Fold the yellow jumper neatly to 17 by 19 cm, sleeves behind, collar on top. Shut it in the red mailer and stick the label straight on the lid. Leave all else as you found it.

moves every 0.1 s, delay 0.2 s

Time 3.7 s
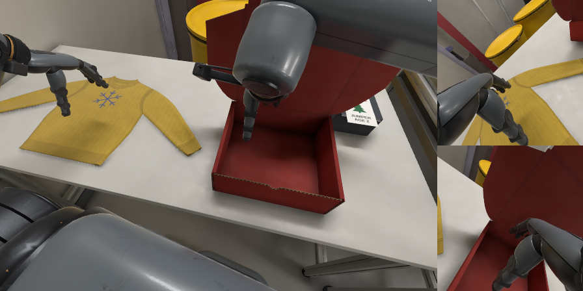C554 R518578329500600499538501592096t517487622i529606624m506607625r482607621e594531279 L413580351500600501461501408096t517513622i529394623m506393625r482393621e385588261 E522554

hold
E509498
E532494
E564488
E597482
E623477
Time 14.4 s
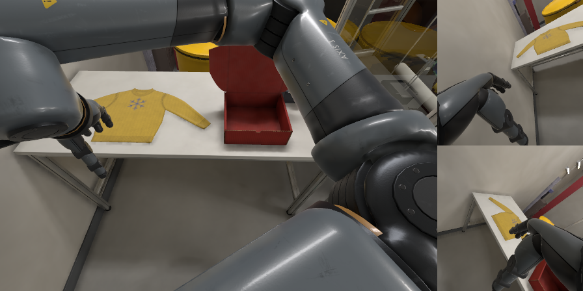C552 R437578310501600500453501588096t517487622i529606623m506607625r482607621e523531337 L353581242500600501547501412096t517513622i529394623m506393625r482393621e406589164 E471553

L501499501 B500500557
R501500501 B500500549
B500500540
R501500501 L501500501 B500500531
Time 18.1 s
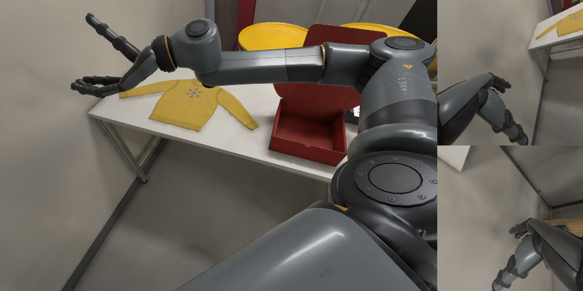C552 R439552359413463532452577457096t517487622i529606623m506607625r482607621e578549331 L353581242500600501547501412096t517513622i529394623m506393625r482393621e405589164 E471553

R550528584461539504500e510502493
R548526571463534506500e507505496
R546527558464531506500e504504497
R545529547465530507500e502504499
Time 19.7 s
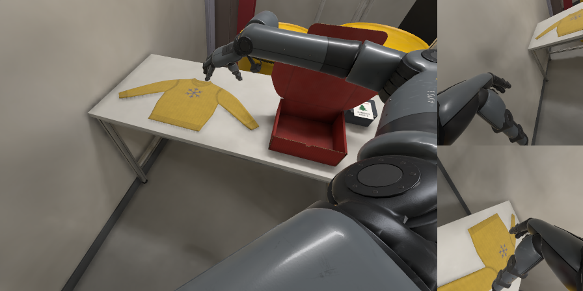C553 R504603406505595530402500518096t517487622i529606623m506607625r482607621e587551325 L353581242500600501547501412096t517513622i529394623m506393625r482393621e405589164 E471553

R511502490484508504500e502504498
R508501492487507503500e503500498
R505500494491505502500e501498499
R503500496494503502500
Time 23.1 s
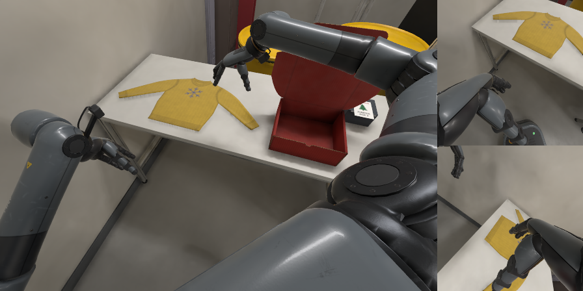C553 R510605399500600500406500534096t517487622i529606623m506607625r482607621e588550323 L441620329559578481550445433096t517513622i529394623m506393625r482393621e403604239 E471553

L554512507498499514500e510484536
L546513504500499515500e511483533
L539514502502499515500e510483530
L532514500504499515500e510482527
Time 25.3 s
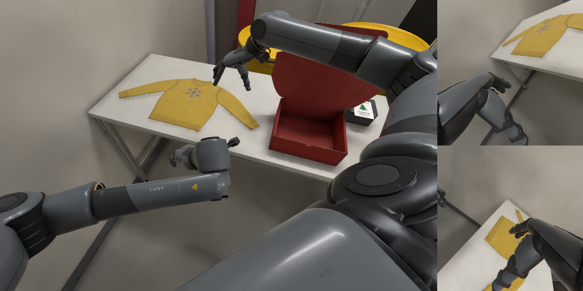C552 R510604400500600500406500534096t517487622i529606623m506607625r482607621e587550325 L477637335500600500574500433096t517513622i529394623m506393625r482393621e415582276 E471553

B538500500
B545500500
B552500500
B558500500
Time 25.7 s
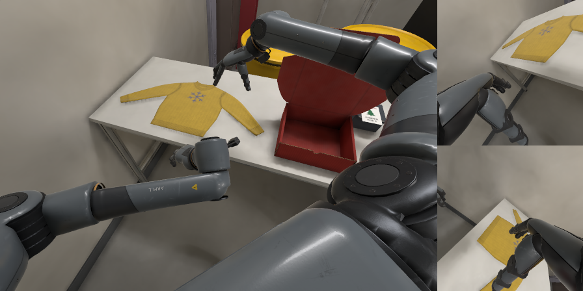C552 R510604399500600500406500534096t517487622i529606623m506607625r482607621e587550326 L477637334500600500574500433096t517513622i529394623m506393625r482393621e415582277 E471553

B562500500
B565500500
B568500500
B569500499
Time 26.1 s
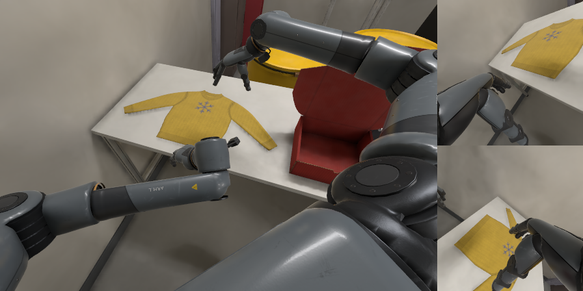C552 R510604399500600500406500534096t517487622i529606623m506607625r482607621e586550327 L477637334500600500574500433096t517513622i529394623m506393625r482393621e414582277 E471553

B567500499
B565500499
B563500500
B558500500
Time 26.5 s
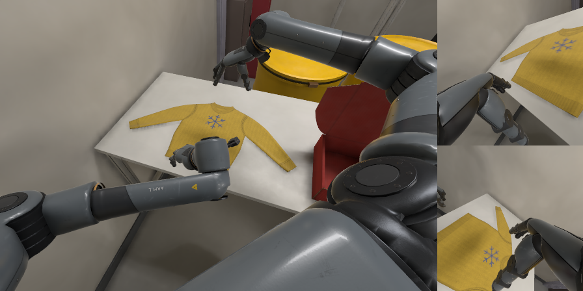C553 R510605399500600500406500534096t517487622i529606623m506607625r482607621e587550326 L477637334500600500574499433096t517513622i529394623m506393625r482393621e414582277 E471553

B552500500
B545500500
B538500500
B530500499
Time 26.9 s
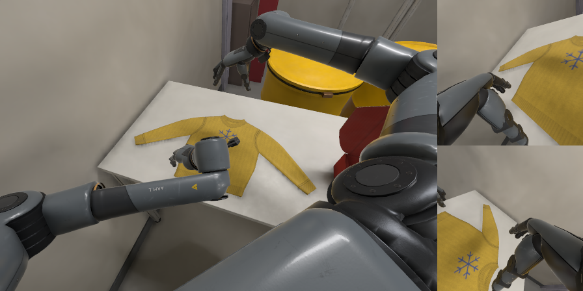C553 R510605399500600500406500534096t517487622i529606623m506607625r482607621e588550325 L477637334501600500574499433096t517513622i529394623m506393625r482393621e415582275 E471553

B521500499
L501499498 B511500500
hold
hold
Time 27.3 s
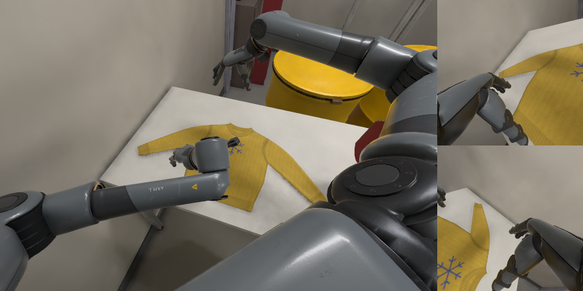C553 R510605399500600500406500534096t517487622i529606623m506607625r482607621e589550323 L477637334501600500574499433096t517513622i529394623m506393625r482393621e416582273 E471553

hold
hold
hold
hold
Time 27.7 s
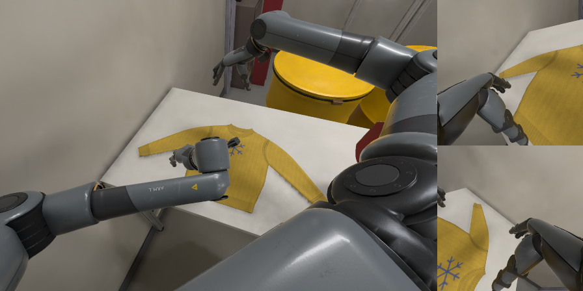C552 R510604400500600500406500534096t517487622i529606623m506607625r482607621e588550324 L477637334500600500574500433096t517513622i529394623m506393625r482393621e416582275 E471553

hold
hold
R498506500t500502500i500499500m500499500r500499500 L500501499500499500500t500498501i500501501m500501500r500501500
R496513501t500507502i500496501m500498500r500496500 L499503499t500493502i500504501m500502500r500503500
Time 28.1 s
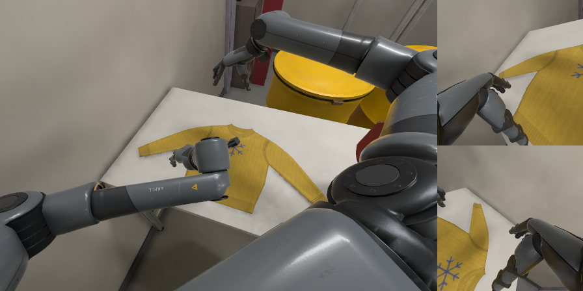C553 R510605399500600500406500534096t517487622i529606623m506607625r482607621e588550323 L477637334500600500574500433096t517513622i529394623m506393625r482393621e416582274 E471553

R494519502t500501500i501500500m500499500 L499505500500498500500t500499500i500501500m500501500
R494521502t500503501i500496501m500497500r500498500 L499505500500497500500t500488503i499508502m500507500r500504500
R494524502t500503501m500499500r500497500 L499505498500497500500t500499500i500502500m500504500r500503500
R493525501t500510502i499493501m500498500r500495500 L499506498500497500500t500497500i500504500m500502500
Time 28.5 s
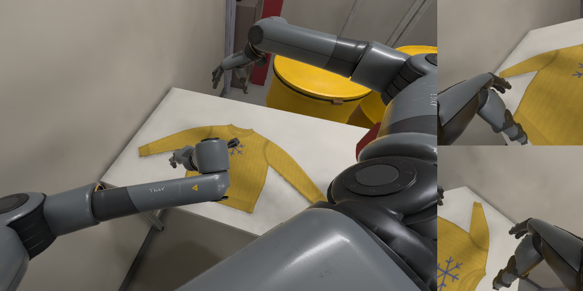C553 R508610400500600500406500534096t517491623i529604624m506606625r482603621e586554325 L477638334500600500576500435096t517509623i529397624m506394625r482396621e417583274 E471553

R492527501t500504500i500498500m500498500r500498500 L499507498500497500500t500502500i500499500m500501500r500504500
R492527502t500504500i500496500m500492500r500495500 L499507499500497500500t500495501i500503501m500503500r501506500
R493527503t500501499i500496500m500495500r500495500 L498507499500497500500t500498500i500503500m500502500r500502500
R493527503t500503500m500493500 L498508498500496500500t500496500i500504500m500505500r500505500
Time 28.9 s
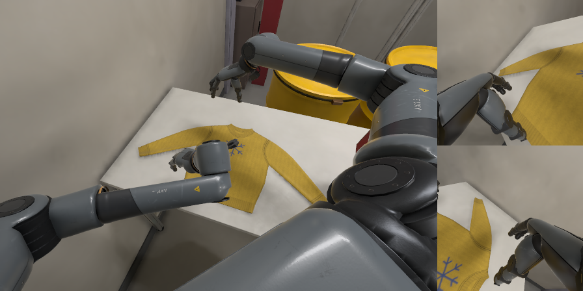C552 R505622401500600500406500534086t517498624i528598625m506603624r483600621e583560327 L477641333500600500579500439090t517506624i528400625m506399625r483400621e418585273 E471553

R494527502t500504500i500496500m500495500r500495500 L498508498500496500500i500502499m500505500r500505500
R495526501t500505500i500496500m500493500r500495500 L498508499500496501500t500497500i500504500m500505500
R495524501i500496500m500495500r500495500 L499507499500496501500t500497500i500504500m500505500r500505500
R496523501t500504500i500496500m500495500r500495500e492507503 L499507498500496500500i500505500m500505500r500505500
